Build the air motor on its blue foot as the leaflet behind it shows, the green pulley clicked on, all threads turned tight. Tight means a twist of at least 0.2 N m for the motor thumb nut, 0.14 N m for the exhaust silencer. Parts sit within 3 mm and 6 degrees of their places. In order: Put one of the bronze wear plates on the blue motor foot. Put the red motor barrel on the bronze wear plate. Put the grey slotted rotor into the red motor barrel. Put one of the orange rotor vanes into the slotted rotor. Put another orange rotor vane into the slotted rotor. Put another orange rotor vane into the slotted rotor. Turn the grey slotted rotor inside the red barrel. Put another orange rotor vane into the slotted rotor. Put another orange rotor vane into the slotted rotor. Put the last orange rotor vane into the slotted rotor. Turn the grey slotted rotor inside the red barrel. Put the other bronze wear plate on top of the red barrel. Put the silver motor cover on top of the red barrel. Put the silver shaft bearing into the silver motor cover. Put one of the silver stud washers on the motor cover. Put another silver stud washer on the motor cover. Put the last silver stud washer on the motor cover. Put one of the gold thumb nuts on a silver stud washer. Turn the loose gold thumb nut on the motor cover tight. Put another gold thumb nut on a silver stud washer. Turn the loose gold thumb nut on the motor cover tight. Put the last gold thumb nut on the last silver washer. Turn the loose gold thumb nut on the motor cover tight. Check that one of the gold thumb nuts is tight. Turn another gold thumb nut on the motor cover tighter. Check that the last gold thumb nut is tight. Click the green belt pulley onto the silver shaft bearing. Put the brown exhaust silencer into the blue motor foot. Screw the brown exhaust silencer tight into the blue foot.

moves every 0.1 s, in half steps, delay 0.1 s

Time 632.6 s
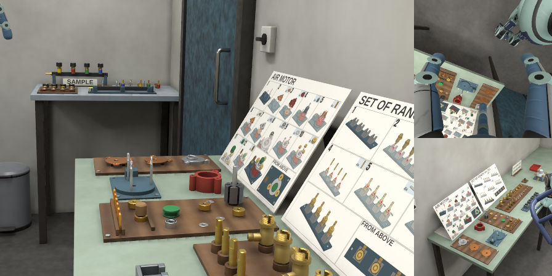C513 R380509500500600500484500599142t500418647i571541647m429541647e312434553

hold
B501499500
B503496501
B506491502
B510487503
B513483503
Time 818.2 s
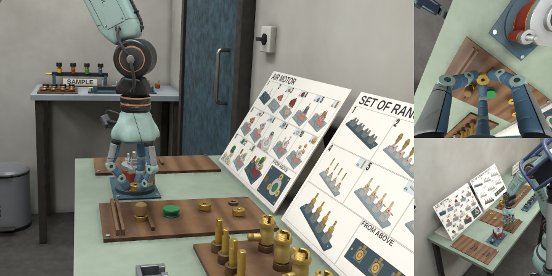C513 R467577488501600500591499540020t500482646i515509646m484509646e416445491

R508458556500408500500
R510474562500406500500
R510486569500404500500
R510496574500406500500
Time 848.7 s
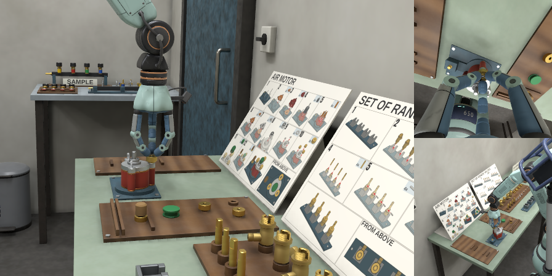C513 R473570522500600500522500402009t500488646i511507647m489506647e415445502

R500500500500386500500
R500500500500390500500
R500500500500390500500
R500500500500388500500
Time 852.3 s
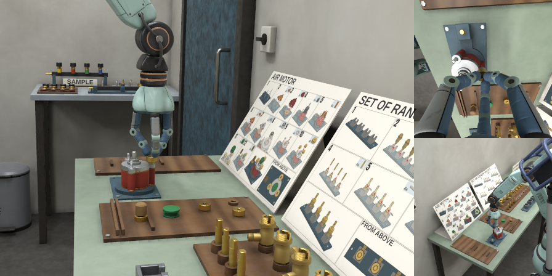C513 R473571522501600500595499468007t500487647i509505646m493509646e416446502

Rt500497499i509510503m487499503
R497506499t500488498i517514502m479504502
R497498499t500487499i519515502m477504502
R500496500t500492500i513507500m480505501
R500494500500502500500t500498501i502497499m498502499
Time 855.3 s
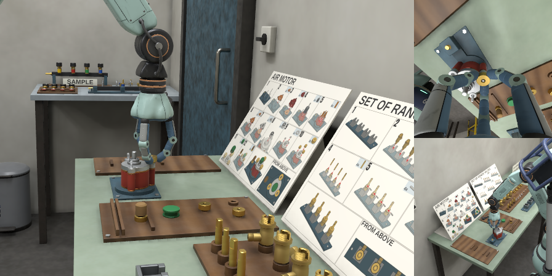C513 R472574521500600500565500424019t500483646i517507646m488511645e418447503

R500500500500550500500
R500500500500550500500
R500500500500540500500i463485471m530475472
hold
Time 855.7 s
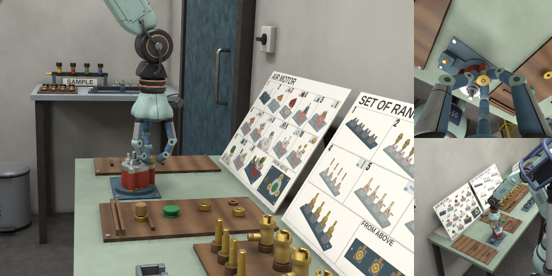C513 R472574522500600500533500406018t500483646i517506645m488511645e418447503

hold
hold
R500500500500482500500t500516492i479491488m517486488
R500500500500466500500t500499500i499500500m501500500
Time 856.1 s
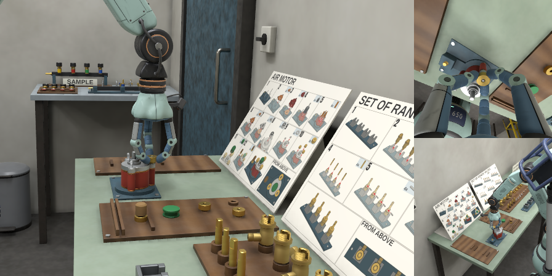C513 R472574522500600500531500405018t500483646i517506646m488511645e418447503

R500500500500476500500t500498500i502501500m499501500
R500500500500492500500t500496500i504501500m497502500
hold
Rm499502500
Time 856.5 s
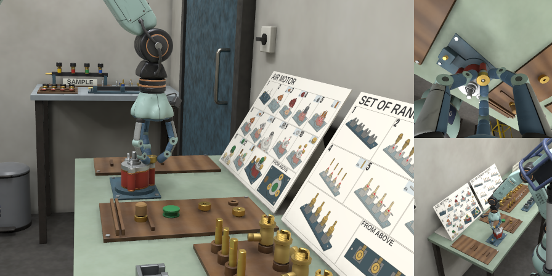C513 R472574522500600500545500410025t500479646i520508646m485512646e418447503

Rt500499500i501501500m497501500
Rt500498500i500502500m496500500
Rt500498501i500503501
Rm497500501
R500496500t500498501i502503501m497501501
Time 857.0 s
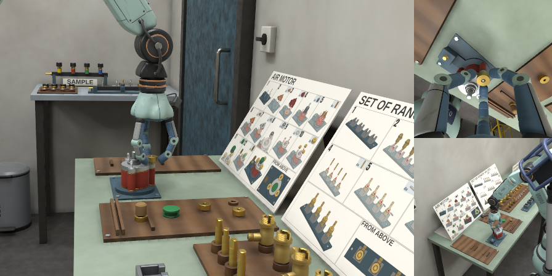C513 R472574522500600500544500410030t500477646i521510646m481513646e418447503

R500482500t500498500
R503468498500498500500i501501500m498500500
R516468483500494500500
R531478467500486500500
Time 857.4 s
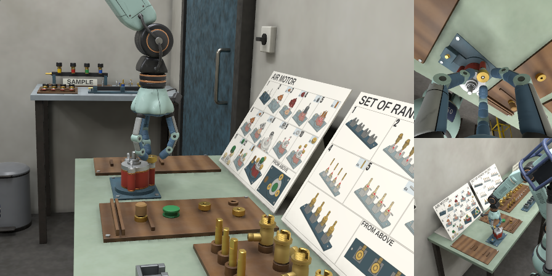C513 R472571521500600500545500411035t500474647i522513647m478513647e416445502

R552486447498460501500
R565492430498434501500
R567498426500416500500
R567502429500404500500
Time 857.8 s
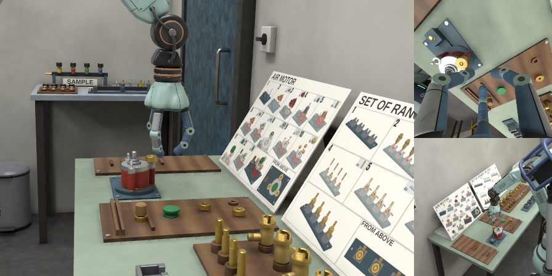C513 R483567510500600500569500428036t500474647i522513647m478513647e419447499

R567512429499400498500
R565524430499400498500
R555546440499416498500
R543562452497434499500
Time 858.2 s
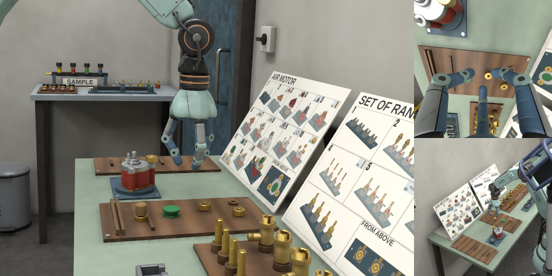C513 R497569495500600500600500492036t500474647i522513647m478513647e429453493

R524558474497462499500
R510544489499482498500
R502522499
hold
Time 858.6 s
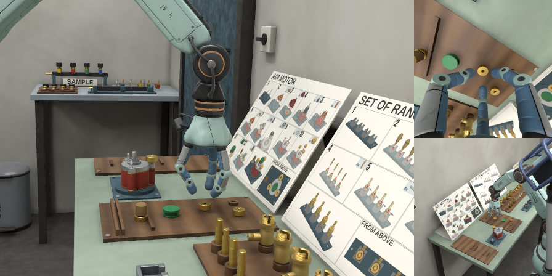C513 R504581488500600499597500525036t500474647i522513647m478513647e439461491

R500500500500500500500
hold
hold
R500514500
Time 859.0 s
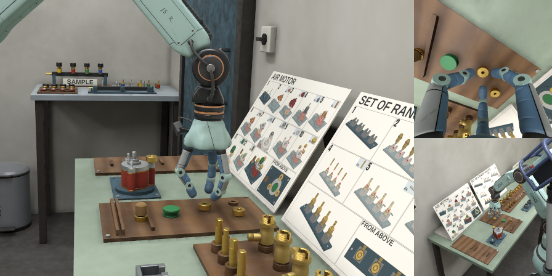C513 R503582488500600499597500525036t500474647i522513647m478513647e439462491

R500528500
R500532500
R500528500
R500516500
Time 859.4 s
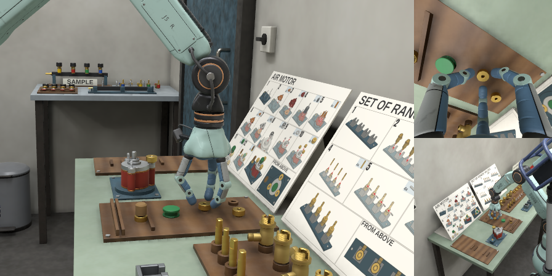C513 R503587488500600499597500525036t500474647i522513647m478513647e441464491

hold
hold
Rt500506500i495497500m505497500
Rt500511500m509495500
Rt500505500i495497500m506497500
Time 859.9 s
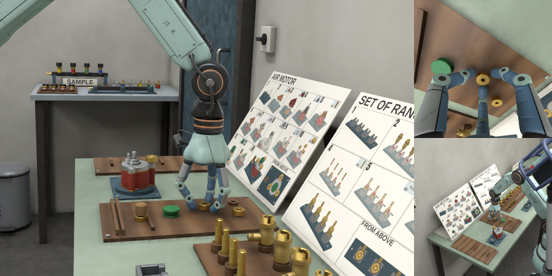C513 R503589488500600499597500525034t500475647i521512647m478512647e442465491

Rt500505500i495497500m505497500
Rt500503499i495497498m504498498
Rt500509496i490494494m510494494
Rt500512494i485492491m515491491
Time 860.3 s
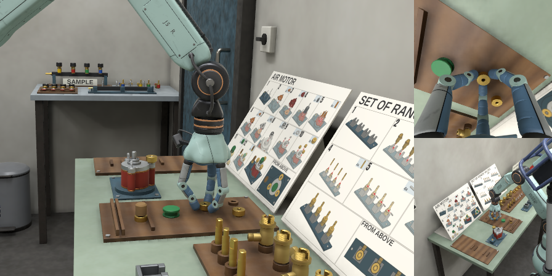C513 R503589488500600499597500525023t500481647i518510648m483510647e442465491

Rt500510496i488493494m512493494
Rt500509496
Rm512495494
Ri488493494
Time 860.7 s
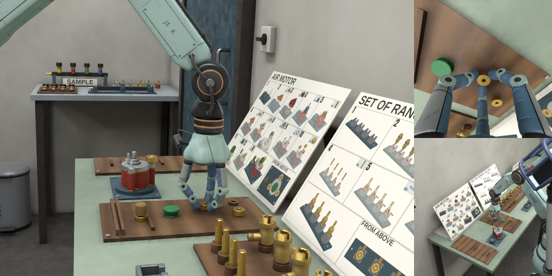C513 R503589488500600499597500525021t500483646i517510647m484508646e442465491

hold
hold
R498482501t500510495i487492493m513494494
R497460502500496500500i486492493
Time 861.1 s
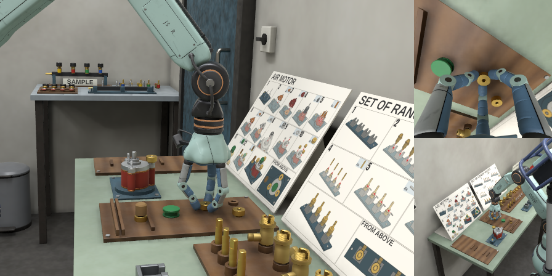C513 R503589488500600499597500525021t500483646i517510647m484509646e442465491

R489434509500486500500m514493493
R478418521500472500500
R456418539500452500500t500510495i485492492
R439432554501436502500t500511495i483491491m516492492
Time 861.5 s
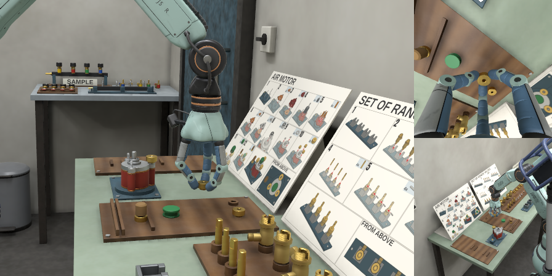C513 R501576490500600499593500536020t500483646i517510647m484509646e434457492

R426454564501424502500m517492491
R417472572501416502500
R412486575498414501500
R412496575498418501500
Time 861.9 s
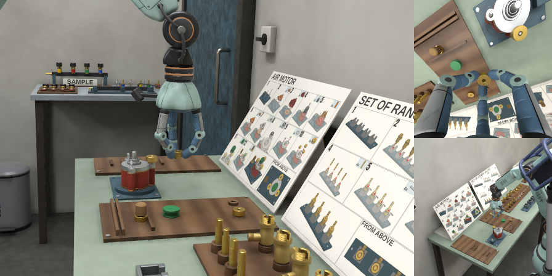C513 R485565504500600500561500580020t500484646i517510647m484509646e419447496

R413502577501428502500
R415504576501440502500
R426506564501460502500
R443510549501480502500
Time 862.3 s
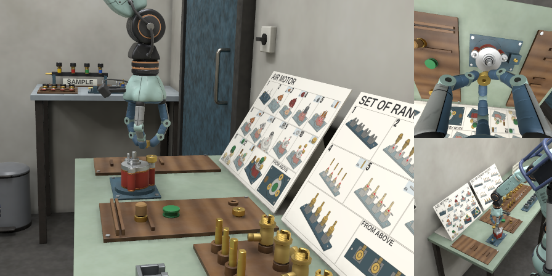C513 R466565520501600499510501600020t500484646i517510647m484509646e408441500

R467520527501492502500
R487526510
R499518503
hold
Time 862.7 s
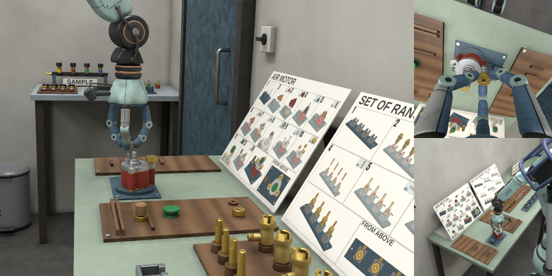C513 R458569527501600499500501600020t500484646i517510647m484509646e406441502

R500500500
hold
hold
R502502499
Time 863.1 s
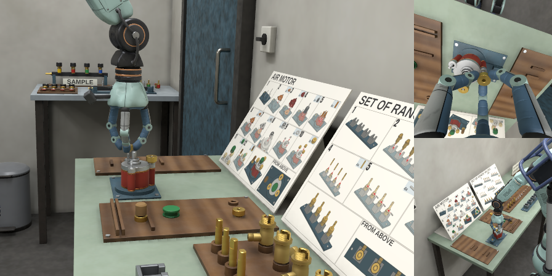C513 R458570527500600499500501600020t500484646i517510647m484509646e407441502

R501504497
R501506497i483490490m517493491
R502508499
R500510500
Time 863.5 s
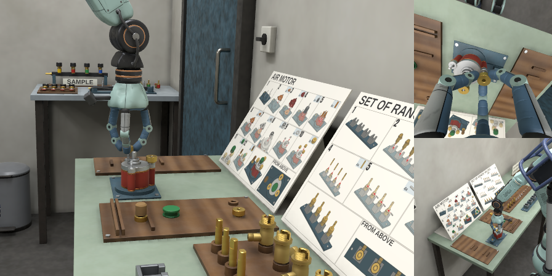C513 R458570526500600499500501600020t500484646i517510646m484509646e408442503

R500510500
R500510500
R500510500500506500500
R500506500500538500500
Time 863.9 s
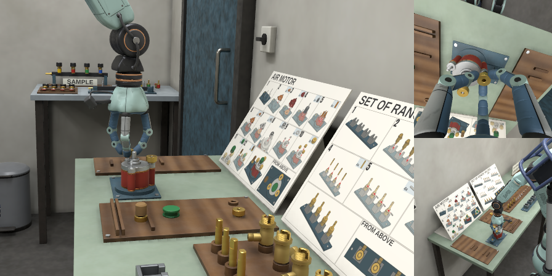C513 R458573527500600499500501600020t500483646i517509646m484509646e409442503

R497502499500574500500
R497500499500590500500
R497500499500592500500t500510495i483494492m515492492
R498502501500592500500t500511495i482494491m516491492
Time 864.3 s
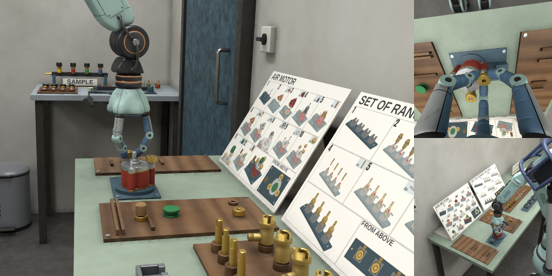C513 R458573527500600499544500590020t500484646i518508646m485511646e410443503

R498502501500588500500i481494491m515490491
R498500501500552500500
R498500501500518500500i481494491
Rt500509496i484495493m513491493
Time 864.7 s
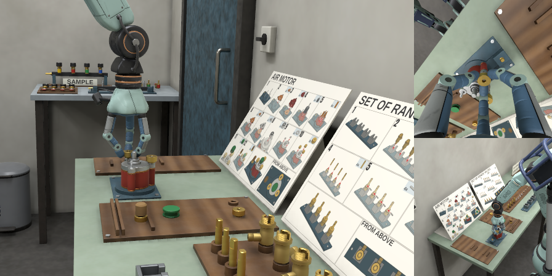C513 R458573527500600499586500551020t500484646i517508646m485510646e410443504

Rt500507497i486497494m511493494
R500502500t500505498i490497496m509495496
Rt500502499i497498499m504499499
Rt500499500i501499500m500501500
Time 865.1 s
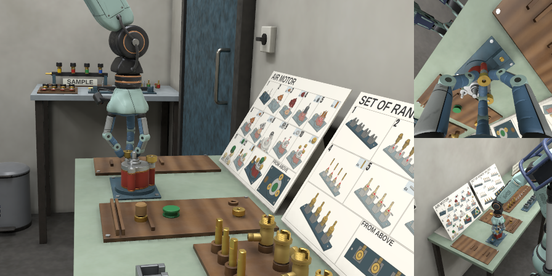C513 R458573527500600499587500550021t500484646i517510646m483510646e410443504

Rt500497500i503501500m498502500
Rt500495500i504502500m497503500
hold
Rt500497500i501500500m498501500
Rt500498500i501500500
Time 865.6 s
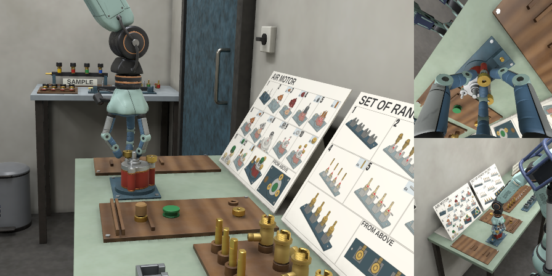C513 R458573527500600499587500550030t500478646i521512647m481513647e410443504

R500498500502492499500
R501490502502460499500
R503484501500426500500t500499500m499500500
R503484501500412500500
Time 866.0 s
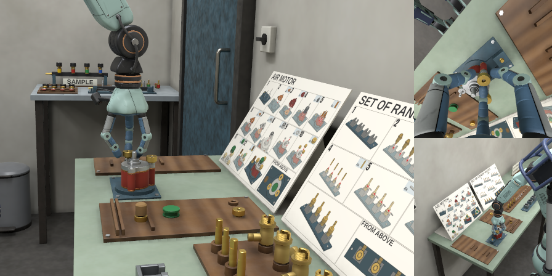C513 R458573527501600500579500561032t500477646i522512647m480513647e409442503

R501486502500408500500i500501500
R500488500500410500500
R500488500500414500500
R500492500500446500500
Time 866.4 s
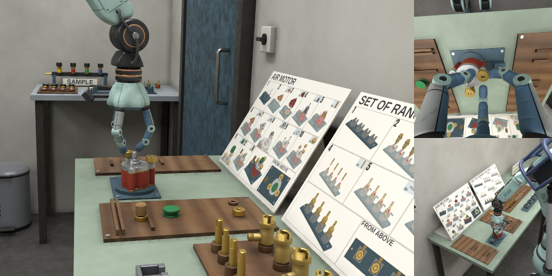C513 R458569527500600500524500597033t500476646i522512647m479513647e407441502

R500498500500482500500
hold
hold
R500502500498460501500t500505500i495497500m505497500
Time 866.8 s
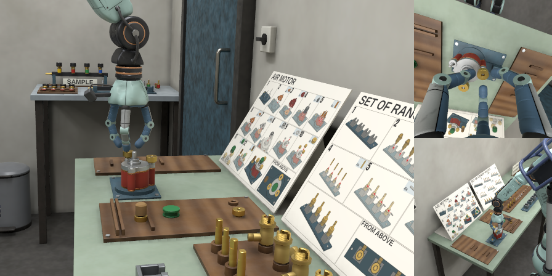C513 R458568527500600500500500600033t500476646i522512647m479513647e406441502

R500502500498418501500t500511500i489494500m510494500
R501502502500402500500t500511500m510494500
R500502500500404500500t500507497i490494495m510494495
R500502500500402500500t500503500i497498499m503498499
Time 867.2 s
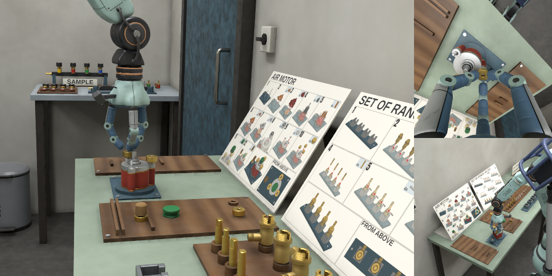C513 R458569527500600500454500589015t500485646i514508647m486508647e407441502

R500500500500402500500t500508497i489493494m511493494
R500500500500404500500t500517491i479488486m520488486
R500502500500402500500t500502499i497498499m503498499
R500502500500404500500t500503499i495498498m505498498
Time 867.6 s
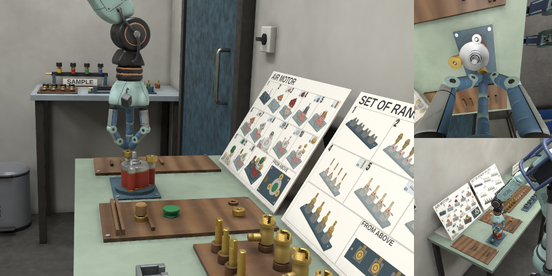C513 R458569527500600499406500534000t500492644i506503643m494503643e407441502

R500502500500410500500t500496502i503502502m496502502
R500506500502444499500t500499501i501501501m499501501
R500512500502488499500t500497502i504503503m496503503
R502510499500544500500i503502502
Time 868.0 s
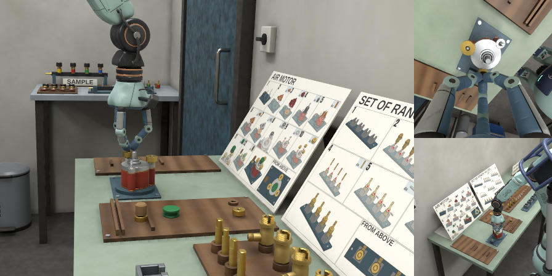C513 R458570527500600500403500475003t500489645i508504645m492504645e407442503

R499508498498590501500i503502502
R499508498498608501500m497502502
R499508498500614500500t500496502i504503502m496502502
R497508499500614500500m496503502
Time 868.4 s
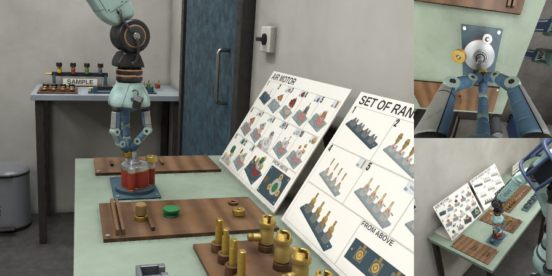C513 R458570527500600499404500527003t500491645i508504645m492504645e408442503

R497508499500614500500t500495503m495503503
R498508501501614502500t500495503i505504503
R500510500501616502500t500494503m494503503
R500510500499616503500t500494503i505504503m495503503
